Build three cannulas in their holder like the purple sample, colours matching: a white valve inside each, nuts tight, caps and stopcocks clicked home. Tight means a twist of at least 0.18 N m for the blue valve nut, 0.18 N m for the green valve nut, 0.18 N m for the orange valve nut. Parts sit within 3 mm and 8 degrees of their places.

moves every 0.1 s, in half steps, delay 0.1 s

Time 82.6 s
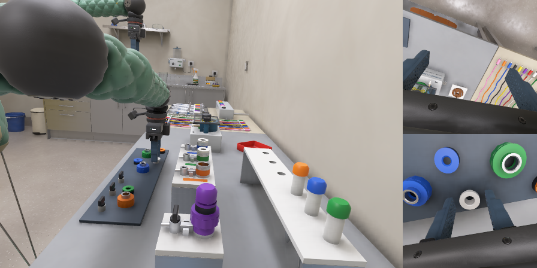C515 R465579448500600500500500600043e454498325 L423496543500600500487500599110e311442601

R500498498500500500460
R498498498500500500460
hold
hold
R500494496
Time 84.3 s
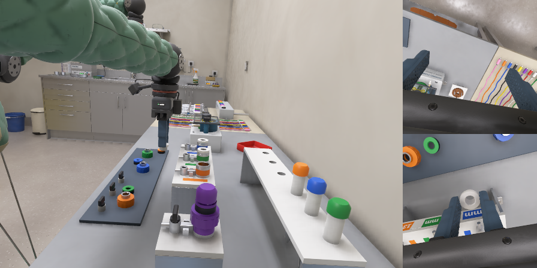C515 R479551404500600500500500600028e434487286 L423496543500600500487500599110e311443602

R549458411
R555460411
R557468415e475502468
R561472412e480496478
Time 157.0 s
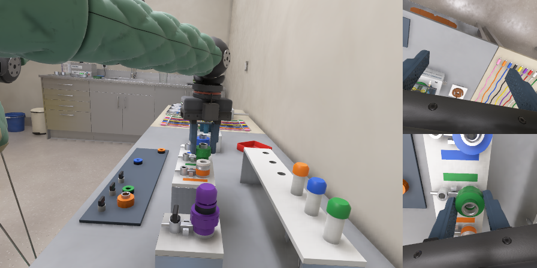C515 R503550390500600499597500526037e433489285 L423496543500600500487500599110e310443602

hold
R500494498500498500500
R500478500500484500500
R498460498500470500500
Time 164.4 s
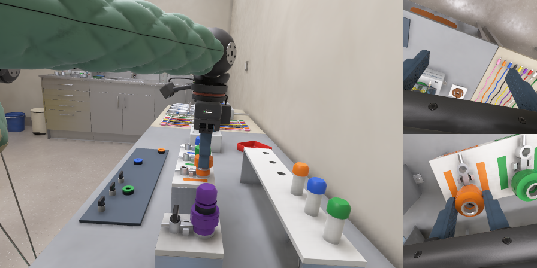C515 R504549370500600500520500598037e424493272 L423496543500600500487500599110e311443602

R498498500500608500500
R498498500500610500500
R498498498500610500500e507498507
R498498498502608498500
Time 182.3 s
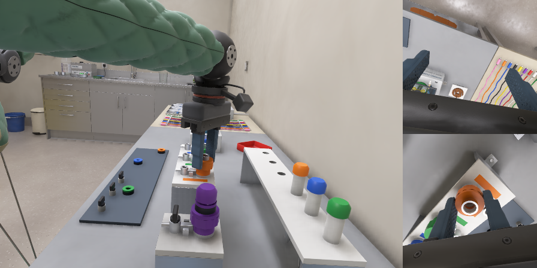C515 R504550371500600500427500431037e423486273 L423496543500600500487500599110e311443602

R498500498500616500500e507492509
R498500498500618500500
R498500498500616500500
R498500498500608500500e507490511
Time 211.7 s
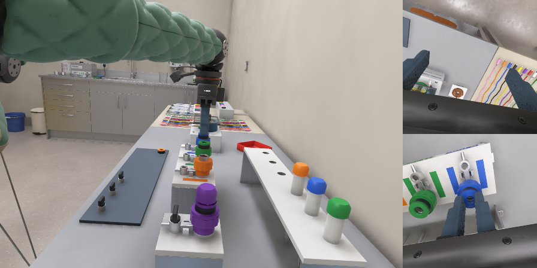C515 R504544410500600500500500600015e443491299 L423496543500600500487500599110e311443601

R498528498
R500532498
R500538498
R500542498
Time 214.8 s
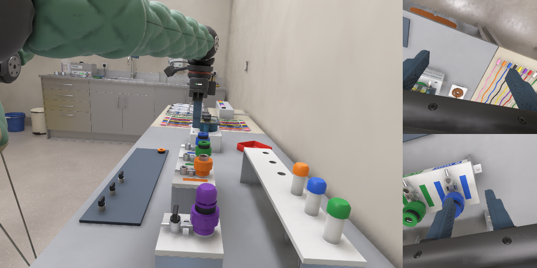C515 R497541421500600500500500600043e446489306 L423496543500600500487500599110e310443602

R445538583e530516568
R445540581e528520566
R447542579e526520566
R447544581
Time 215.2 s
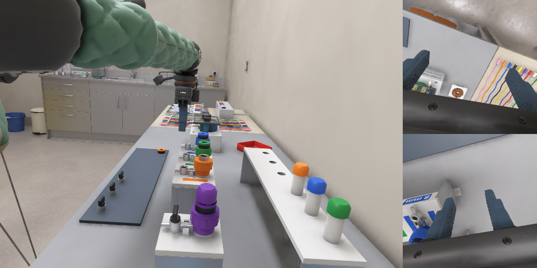C515 R486549439500600499500501600043e451491317 L423496543500600500487500599110e311443601

R449544579
R447546581
R449548579
R450548575
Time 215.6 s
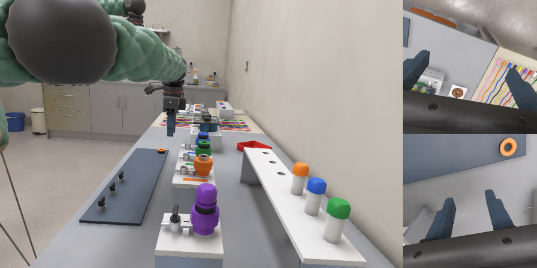C515 R474561458500600500500500600043e457497335 L423496543500600500487500599110e311443601

R452544570
R459536560e512522565
R471524541
R484514523
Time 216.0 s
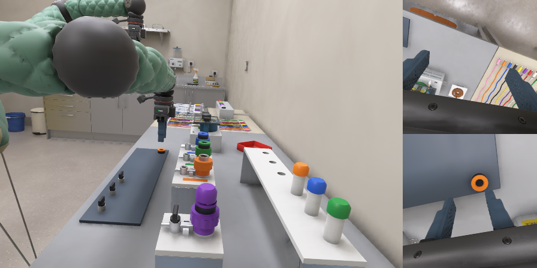C515 R466570472500600499500501600043e459500348 L423496543500600500487500599110e311443601

hold
hold
hold
R502520498
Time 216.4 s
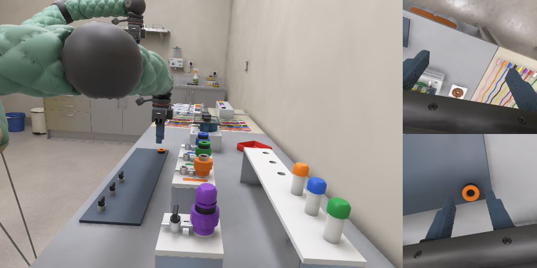C515 R465571474500600500500500600043e459501349 L423496543500600500487500599110e311443601

R508542499
R506550497
R502542498
R500522498
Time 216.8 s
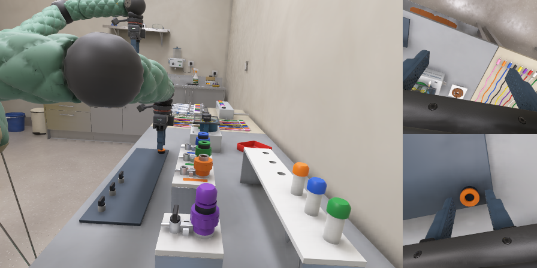C515 R466580474500600500500500600043e460506349 L423496543500600500487500599110e311443601

R498506498
hold
hold
R498498498502500500460
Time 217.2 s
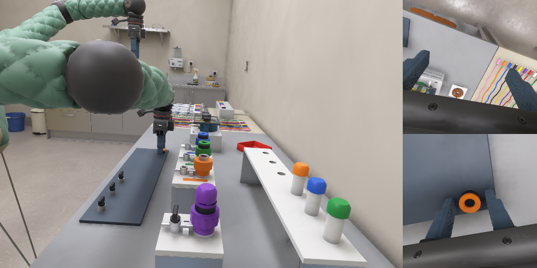C515 R466582474500600500500500600043e460507349 L423496543500600500487500599110e311443601

R498498498502500500460
R500498498500500500460
R500496498500500500472
R497494494
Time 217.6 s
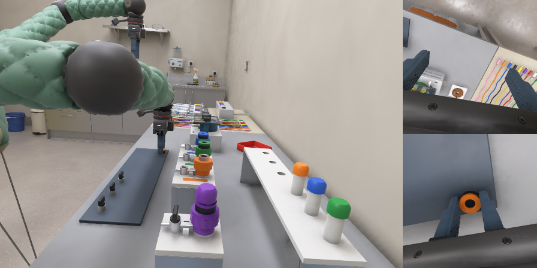C515 R466582474500600500500500600028e460507349 L423496543500600500487500599110e311443601

R498478480
R501460460
R504446431
R510444407
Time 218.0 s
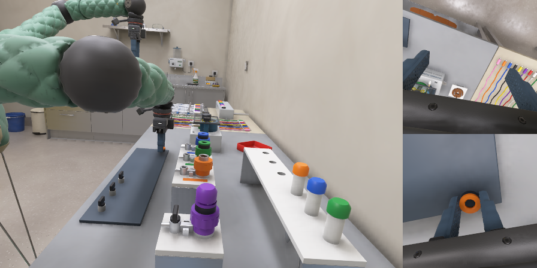C515 R466577469500600501500499600028e458504341 L423496543500600500487500599110e311443601

R515446394e480474411
R519448390e474470406
R521450394
R523452396
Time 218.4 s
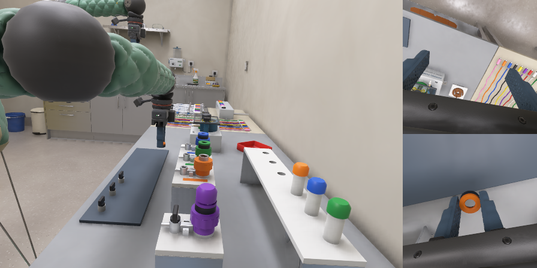C515 R470566448500600501500499600028e453498320 L423496543500600500487500599110e310444601

R529448393
R531454393
R535456391e461488421
R535458395e462484431
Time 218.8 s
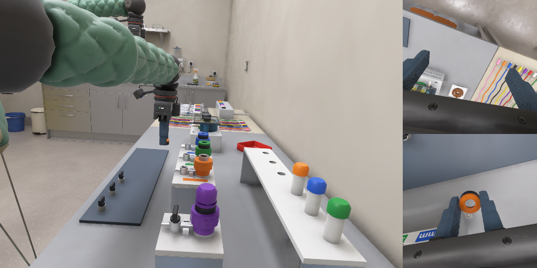C515 R476557426500600501500499600028e444494301 L423496543500600500487500599110e310443601

R539458394
R541462396
R543464396
R547462396
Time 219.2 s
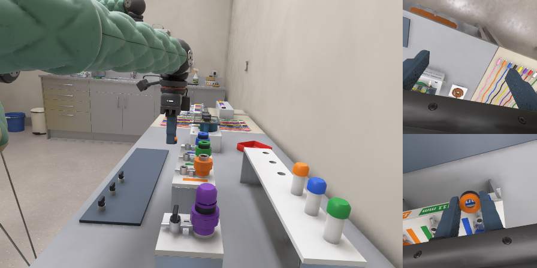C515 R483550407500600501500499600028e437493289 L423496543500600500487500599110e310443602

R551464395e464494453
R551468399
R554474403
R551484413
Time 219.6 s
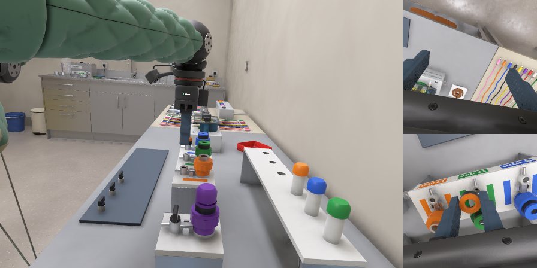C515 R495542383500600501500499600028e426492275 L423496543500600500487500599110e310443602

R542498432
R526510456
R512508479
R501502494
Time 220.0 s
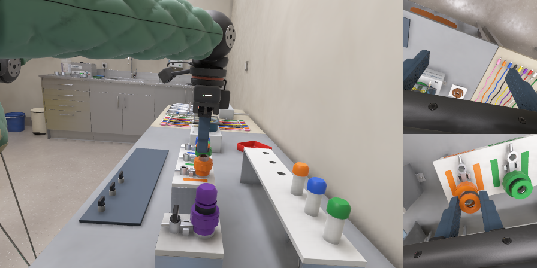C515 R503543370500600501500499600028e424494272 L423496543500600500487500599110e311443602

hold
hold
hold
hold
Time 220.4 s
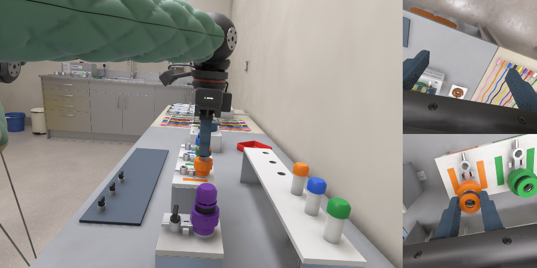C515 R503543370500600500500500600028e424494272 L423496543500600500487500599110e311443602

hold
R498496500
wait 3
R498500498500498500500
R498502498
R498504498
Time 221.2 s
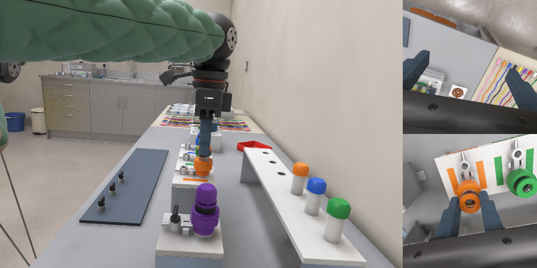C515 R503543371500600500499500600028e424494272 L423496543500600500487500599110e311443602

R498506500e507498507
R498508500
R498508498
R496512498
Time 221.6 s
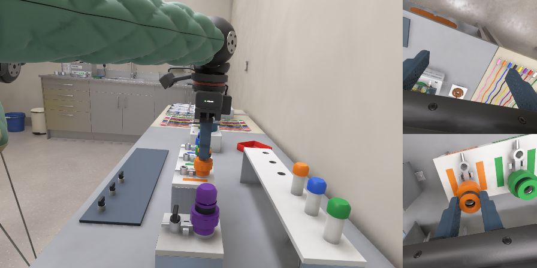C515 R503544371500600500499500600027e424493272 L423496543500600500487500599110e311443602

R498516498
R498514498
R498514498
R498518498
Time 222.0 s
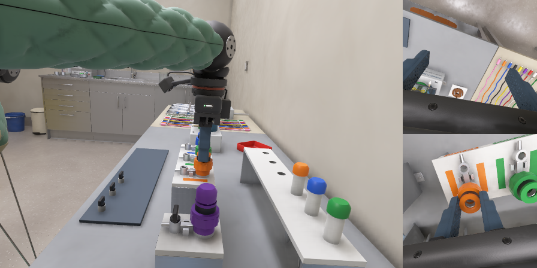C515 R503546371500600500499500600027e424494272 L423496543500600500487500599110e311443602

R498522498
R498528498
R498532498
hold
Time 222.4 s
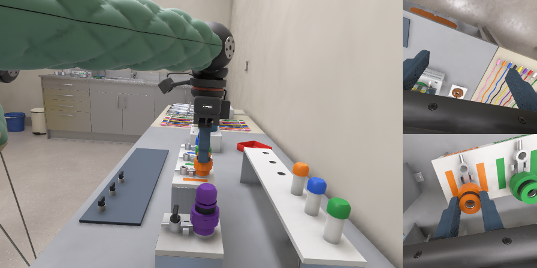C515 R503547371500600500500500600028e424495272 L423496543500600500487500599110e311443601

R500500498500500500500
hold
hold
hold
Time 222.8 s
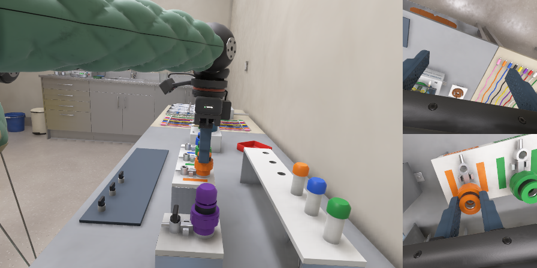C515 R503547371500600500500500600027e424495272 L424496543500600500487500599110e311443601

hold
L496498498
R498498498
hold
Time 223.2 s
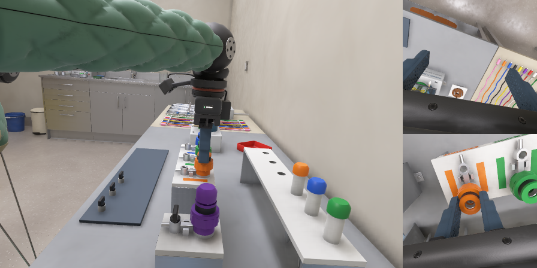C515 R503547371500600500500500600027e424495272 L423496543500600500487500599110e311443602

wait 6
R498498498500500500511
hold
hold
hold
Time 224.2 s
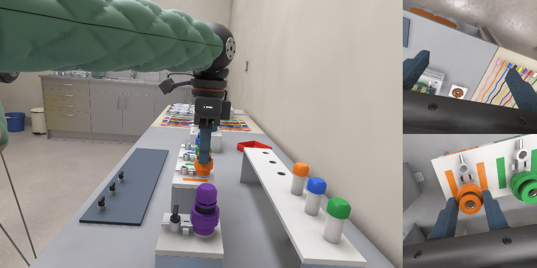C515 R503547371500600500500500600038e424495272 L423496543500600500487500599110e311443602

hold
R496484498
R492468499
R472466500
R444486501
